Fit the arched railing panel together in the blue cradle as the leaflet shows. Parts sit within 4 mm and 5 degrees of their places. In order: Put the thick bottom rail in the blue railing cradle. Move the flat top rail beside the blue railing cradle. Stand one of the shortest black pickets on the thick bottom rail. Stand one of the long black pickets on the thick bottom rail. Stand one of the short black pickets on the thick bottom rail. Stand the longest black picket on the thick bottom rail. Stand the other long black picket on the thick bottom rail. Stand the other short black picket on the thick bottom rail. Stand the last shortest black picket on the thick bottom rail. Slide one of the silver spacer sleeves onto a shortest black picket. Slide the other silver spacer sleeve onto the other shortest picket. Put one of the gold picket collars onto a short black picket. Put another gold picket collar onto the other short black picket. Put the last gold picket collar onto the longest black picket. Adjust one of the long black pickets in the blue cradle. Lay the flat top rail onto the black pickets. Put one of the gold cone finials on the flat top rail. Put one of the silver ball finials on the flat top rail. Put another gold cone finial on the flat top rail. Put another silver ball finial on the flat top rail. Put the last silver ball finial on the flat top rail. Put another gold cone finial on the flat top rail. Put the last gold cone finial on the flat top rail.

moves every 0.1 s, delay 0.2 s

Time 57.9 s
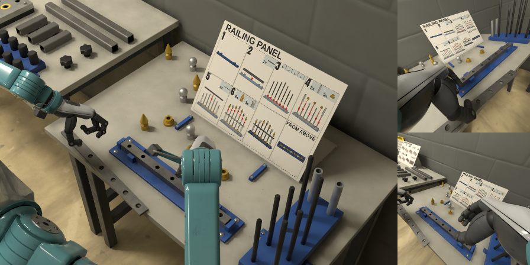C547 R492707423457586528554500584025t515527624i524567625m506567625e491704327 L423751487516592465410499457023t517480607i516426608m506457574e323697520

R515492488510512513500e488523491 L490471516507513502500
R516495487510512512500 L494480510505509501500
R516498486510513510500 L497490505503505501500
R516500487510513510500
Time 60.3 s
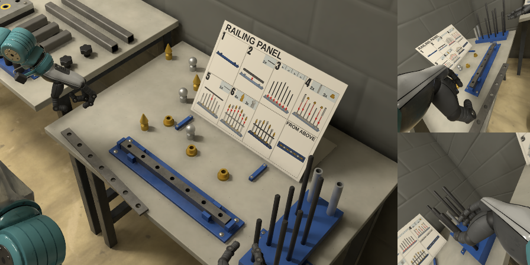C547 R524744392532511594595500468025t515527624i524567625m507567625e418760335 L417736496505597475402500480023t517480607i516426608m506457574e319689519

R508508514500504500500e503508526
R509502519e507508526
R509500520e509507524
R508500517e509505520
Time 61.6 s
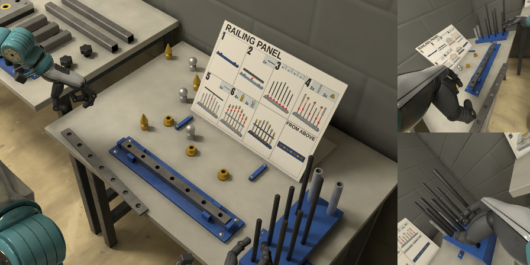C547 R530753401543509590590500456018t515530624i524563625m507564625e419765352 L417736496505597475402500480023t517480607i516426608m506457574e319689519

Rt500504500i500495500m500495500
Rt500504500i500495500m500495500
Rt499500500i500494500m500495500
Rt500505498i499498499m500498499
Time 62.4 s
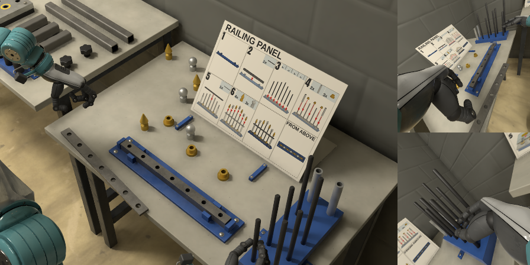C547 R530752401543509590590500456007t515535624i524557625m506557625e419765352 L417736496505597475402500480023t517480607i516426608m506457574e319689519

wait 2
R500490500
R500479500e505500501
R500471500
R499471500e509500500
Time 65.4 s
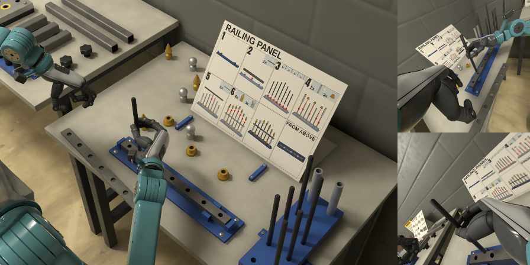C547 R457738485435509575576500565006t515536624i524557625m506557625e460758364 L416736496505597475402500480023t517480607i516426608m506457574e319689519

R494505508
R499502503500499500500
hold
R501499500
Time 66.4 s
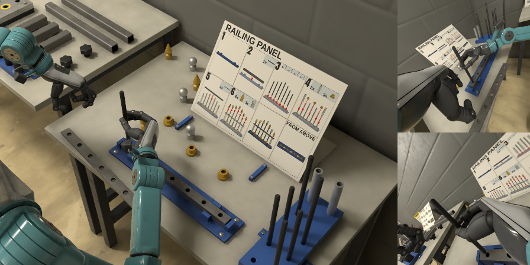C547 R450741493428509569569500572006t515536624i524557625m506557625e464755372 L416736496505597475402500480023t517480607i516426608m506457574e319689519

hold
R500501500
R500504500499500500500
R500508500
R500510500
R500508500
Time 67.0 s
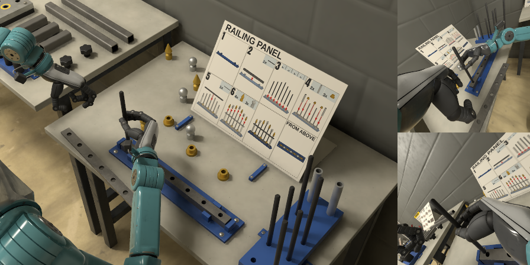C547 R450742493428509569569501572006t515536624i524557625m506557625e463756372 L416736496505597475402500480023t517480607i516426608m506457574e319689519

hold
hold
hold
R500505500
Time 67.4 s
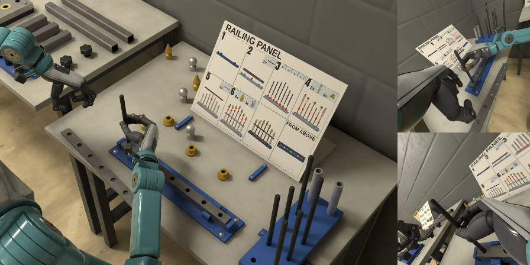C547 R450745493428509569569501572006t515536624i524557625m506557625e464755371 L416736496505597475402500480023t517480607i516426608m506457574e319689519

R500511500
R500513500
R501511500
R500507500
hold
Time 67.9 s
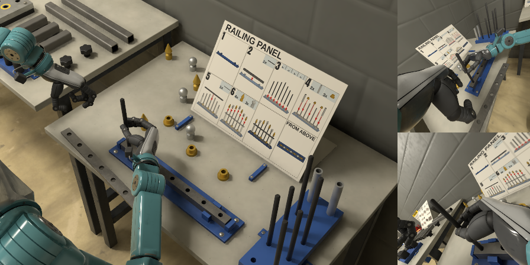C547 R450748493428510569569501572006t515536624i524557625m506557625e464755371 L416736496505597475402500480023t517480607i516426608m506457574e319689519

Rt502521492
hold
hold
R500500500500498500500t501511497i499494498m500495498
R501501500500497500500t500501500i500500501m500499500
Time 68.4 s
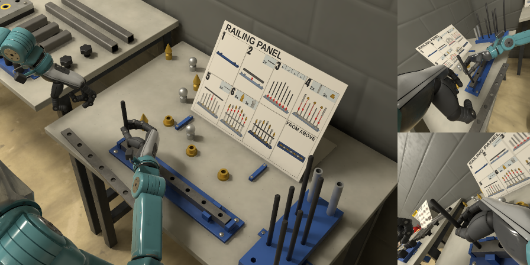C547 R450750493428509569569501572006t515536624i524557625m506557625e465755371 L416736496505597475402500480023t517480607i516426608m506457574e319689519

Rt500499500i500501500m500501500
Rt500499500i500502500m500502500
Rt500499499i500502499m500502499
Rt500498500i500503500m500503500
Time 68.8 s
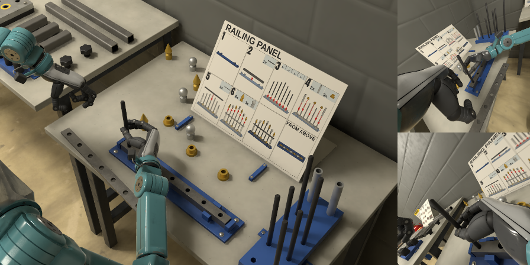C547 R451750493426509567567501574011t515533625i524559626m506559625e469752371 L416736496505597475402500480023t517480607i516426608m506457574e319689519

Rt500494500i500507500m500507500
hold
hold
R505499495t500499500
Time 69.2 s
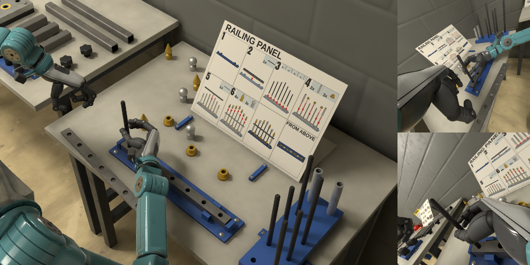C547 R451750493426509567567501574019t515530624i524564625m506564625e469752371 L416736496505597475402500480023t517480607i516426608m506457574e319689519

R510499490t500499500i500501500m500501500
R515500486
R518500483e517488483
R520500479500502500500e508494477
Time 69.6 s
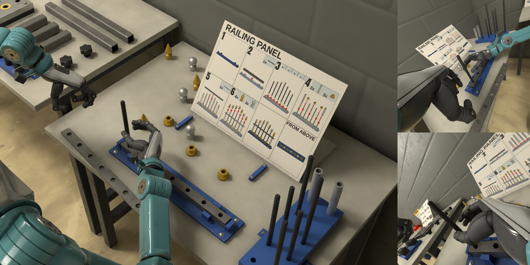C547 R454750489426510567567501574025t515527624i524566626m506567625e473750367 L416736496505597475402500480023t517480606i516426608m506457574e319689519

R521500474501505500500
R524501466500510500500
R527502459500513500500
R529502456500515500500
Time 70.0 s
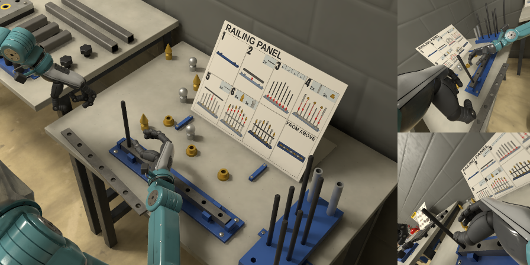C547 R464750478432510572573500569025t515527624i524567626m506567625e474748355 L416736496505597475402500480023t517480607i516426608m506457574e319689519

R530501455501515500500
R530500455501515501500
R530499456500515501500
R530499456500515500500
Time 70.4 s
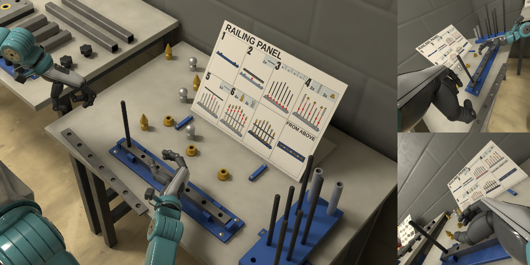C547 R476751460449509585586500552025t515527624i524567626m506567625e462751337 L416736496505597475402500480023t517480607i516426608m506457574e319689519

R530499456500515500500
R531499456501516500500
R531498457501516500500
R531498457501515500500
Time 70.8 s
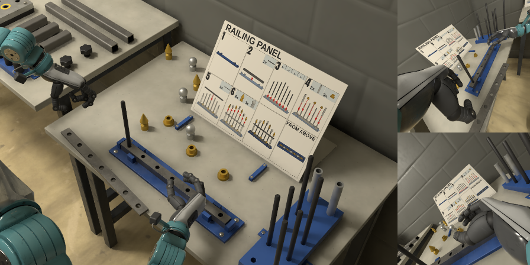C547 R490750442468509594595500532025t515527624i524567626m506567625e450750324 L416736496505597475402500480023t517480607i516426608m506457574e319689519

R531498457500515500500
R531498456500516500500
R531498456500516501500
R532498457501516501500
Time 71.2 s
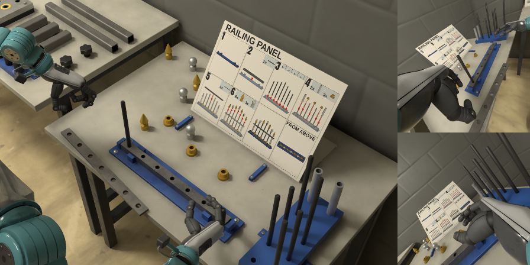C547 R503749424489510599599500511025t515527624i524567626m506567625e440748317 L416736496505597475402500480023t517480607i516426608m506457574e319689519

R532498457501516500500
R531498457500516500500
R530497457500516500500
R530496458500516500500
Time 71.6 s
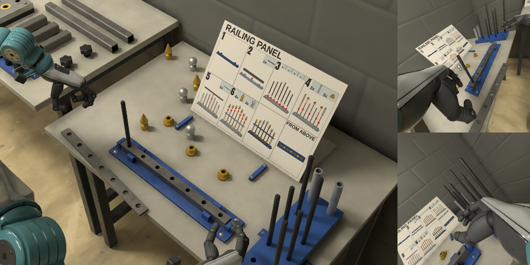C547 R517748405511509599599500489025t515527624i524567626m506567625e432748315 L416736496505597475402500480023t517480607i516426608m506457574e319689519

R531496459500516500500
R530497462500516500500
R527497468501515500500
R520498481501511500500
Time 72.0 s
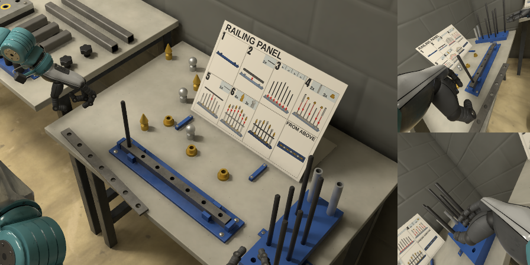C547 R529746390530509595595500469025t515527624i524567626m506567625e428751318 L416736496505597475402500480023t517480607i516426608m506457574e319689519

R515499494500506500500
R512499507
R510499516500501500500
R509500520
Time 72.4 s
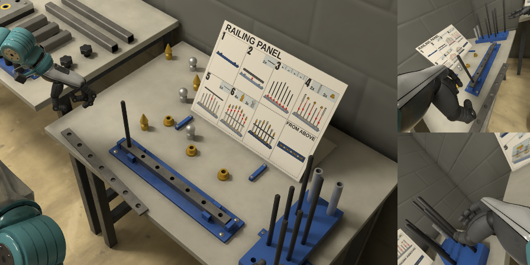C547 R538745384543509590590500457025t515527624i524567626m506567625e428757328 L416736496505597475402500480023t517480607i516426608m506457574e319689519

R508500518
R505500510
hold
hold
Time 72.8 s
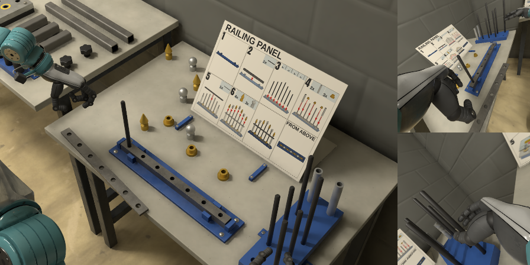C547 R541745391543509590590500457025t515527624i524567626m506567625e432760336 L416736496505597475402500480023t517480607i516426608m506457574e319689519

hold
Rt500505500i500494500m500495500
hold
Rt500505500i500494500m500495500
Rt500505500i500494500m500495500
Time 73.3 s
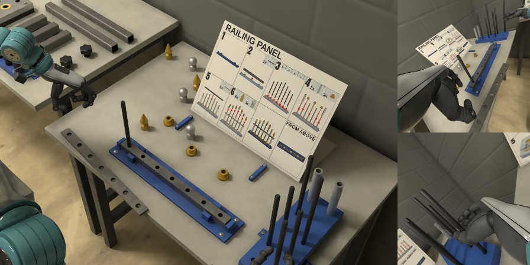C547 R541745391543509590590500457018t515530624i524562626m506563625e432760336 L416736496505597475402500480023t517480606i516426608m506457574e319689519

R500500501t500504500i500494500m500495500
Rt500504500i500494500m500495500
Rt500499500i499499500m500495500
Rt500506498i499496498m500498499
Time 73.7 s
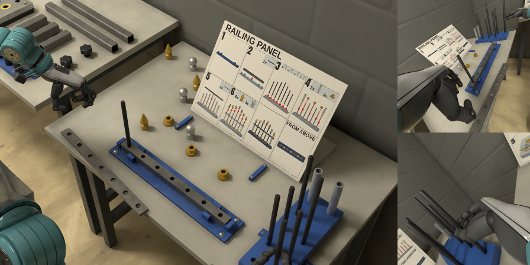C547 R541745391543509590590500457009t515533625i525557626m506558626e432761336 L416736496505597475402500480023t517480606i516426608m506457574e319689519

Rt501515495i498492497m500495497
Rt503524491i498489496m499492495
Rt503525490i497488495m499490495
hold
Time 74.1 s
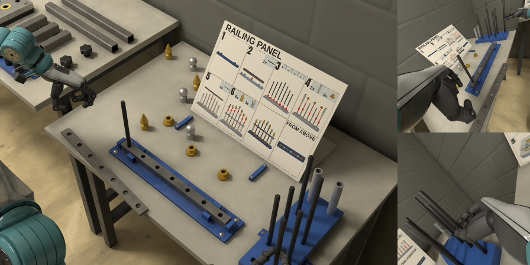C547 R541745391543509590590500457007t515534624i524556626m507557625e432761336 L416736496505597475402500480023t517480607i516426608m506457574e319689519

Ri497487495
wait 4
R500501499
hold
hold
hold
R500491500
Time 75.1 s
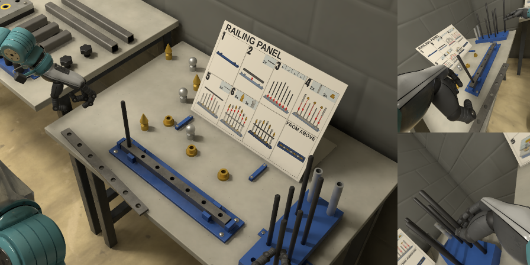C547 R541745391543508590590500457006t515535624i524556626m506556625e432760336 L416736496505597475402500480023t517480607i516426608m506457574e319689519

R500480500
R501470500
R500469501 L500500500
R496476505500498499500
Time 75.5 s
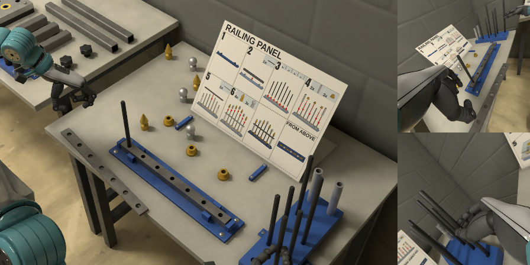C547 R541739390543509590590501457006t515535624i523556626m506556625e434761337 L416736496505597475402500480023t517480607i516426608m506457574e319689519

R491484510500495499500
R482491521500490500500
R474494531500486500500
R469497538500483500500
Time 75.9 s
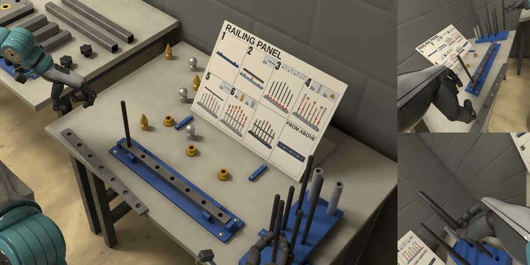C547 R537731395536509593593500464006t514535624i523556626m506557625e436760336 L417736496505597475402500480023t517480607i516426608m506457574e319689519

R467499540500482500500
R467500541500481500500
R466499541500481500500
R466499541500481500500
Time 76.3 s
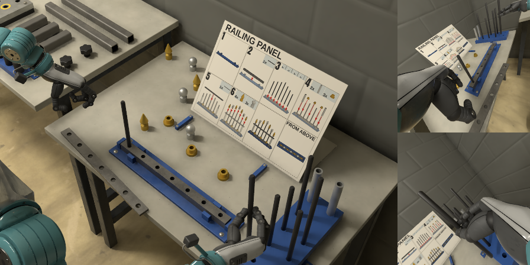C547 R523731412512509599599500488006t514535624i523556626m506557625e437758331 L416736496505597475402500480023t517480607i516426608m506457574e319689519

R466499542500481500500
R467499542500481500500
R467498542500481500500
R467498542500481500500
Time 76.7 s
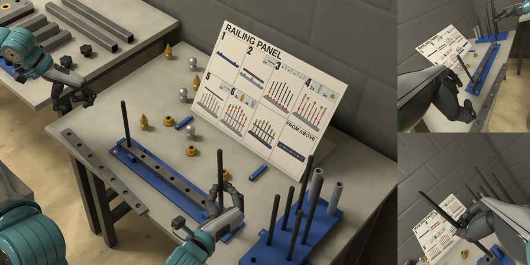C547 R508731430485509598599500515006t514535624i523556626m506557625e445756330 L416736496505597475402500480023t517480607i516426608m506457574e319689519

R467499543500481500500
R467500543500481500500
R467500543500481500500
R466500543500482500500
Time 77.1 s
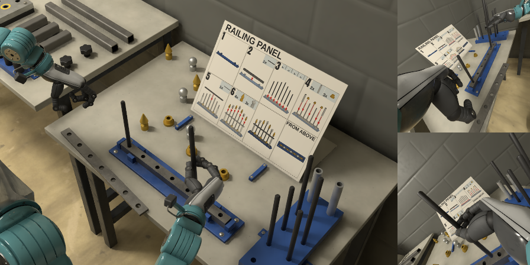C547 R493731448459509591591500541006t514535624i523556626m506557625e456754336 L416736496505597475402500480023t517480607i516426608m506457574e319689519

R466500543500482500500
R468502541500482500500
R471504537500484500500
R479507528501489500500
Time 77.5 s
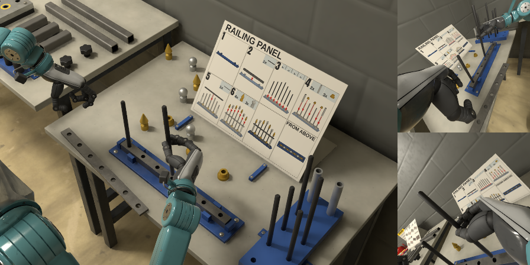C547 R478731465437509577577500564006t514535624i523556626m506557625e465754349 L416736496505597475402500480023t517480607i516426608m506457574e319689519

R487508517501493500500
R495506508
hold
hold
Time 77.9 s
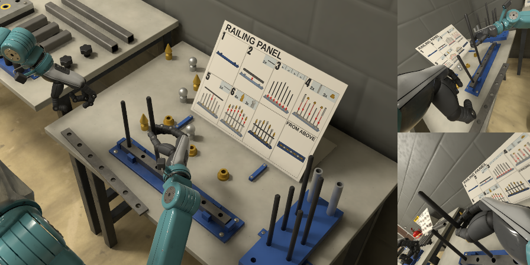C547 R471734473428508569569500572006t514535624i523556626m506557625e466754356 L416736496505597475402500480023t517480607i516426608m506457574e319689519

hold
R501502500498500502500
R501504500496500503500
R501503500
R501501500499500501500
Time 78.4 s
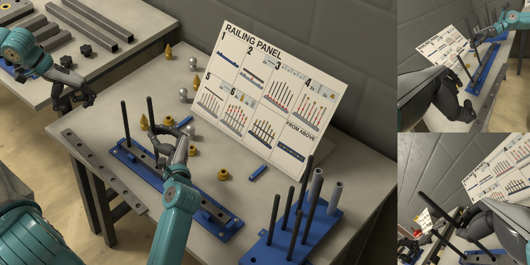C547 R471735473428508569569502572006t514535624i523556626m506557625e466754357 L416736496505597475402500480023t517480607i516426608m506457574e319689519

R500500500
hold
hold
hold
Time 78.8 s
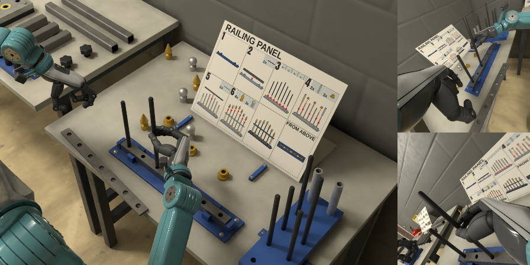C547 R472735473428509569569505572006t514535624i523556626m506557625e467754357 L416736496505597475402500480023t517480606i516426608m506457574e319689519

R500500500
R500501500501500501500
R500504500
R500506500
R500505500
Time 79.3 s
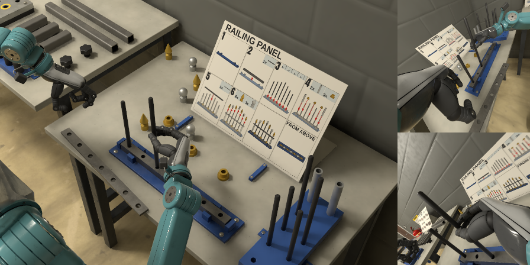C547 R472736473428507569569505572006t514535624i523556626m506557625e466754357 L416736496505597475402500480023t517480607i516426608m506457574e319689519

hold
hold
hold
R500505500
R500511499
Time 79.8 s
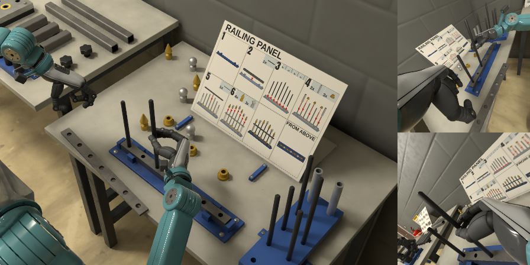C547 R472738473428507569569505572006t514535624i523556626m506557625e465755357 L416736496505597475402500480023t517480607i516426608m506457574e319689519

R500514499
R500512500t504523491i498488495m499489494
R500507500
hold
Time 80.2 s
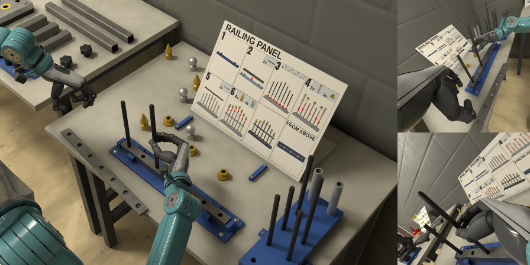C547 R472742473428507569569505572006t514535624i524556626m506557625e464756356 L416736496505597475402500480023t517480607i516426608m506457574e319689519

hold
R500501501500498500500t503518494i498491497m500492496
R500501501500497500500t501506498i499497499m500497499
Rt500499500i500501500m500501500
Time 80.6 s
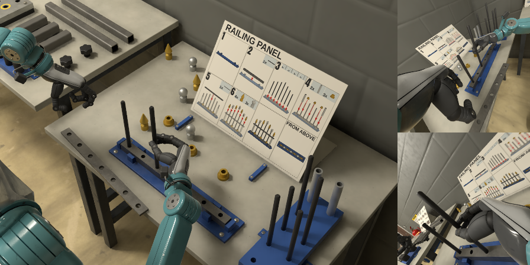C547 R472743473427507568568504573006t515535624i524556626m506556625e464756357 L416736496505597475402500480023t517480607i516426608m506457574e319689519

R500500500i500501500
Rt500499500i500502500m500502500
Rt500498500i500502500m500502500
Rt500495500i500507500m500506500
Rt500494500i500509500m500507500
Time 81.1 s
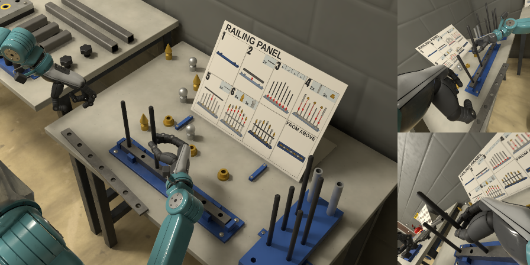C547 R472743473426507567567505574011t515533624i524558626m506558625e464755357 L416736496505597475402500480023t517480606i516426608m506457574e319689519

Rt500496500i499507499
Rt500499500
Ri500501500
hold
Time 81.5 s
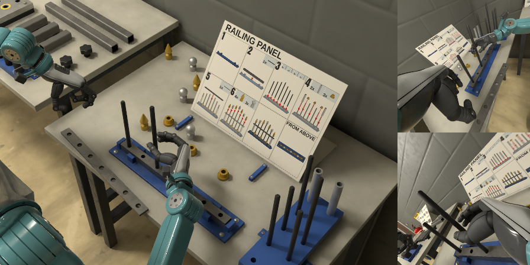C547 R472743473426507567567505574024t515527624i524566626m506565625e464755357 L416736496505597475402500480023t517480607i516426608m506457574e319689519

R501500499m500501500
R506500495
R511500490t500499500
R515500486
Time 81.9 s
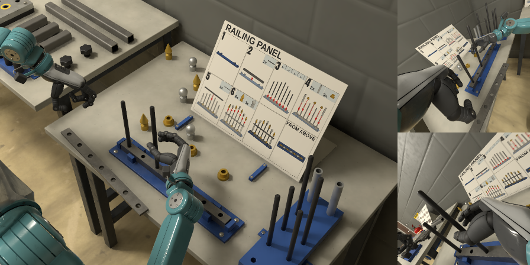C547 R472743473426507567567504574025t515527624i524567626m506567625e464755357 L416736496505597475402500480023t517480606i516426608m506457574e319689519

R518500483
R520501479500504500500
R523501476500508499500
R526500471500513499500
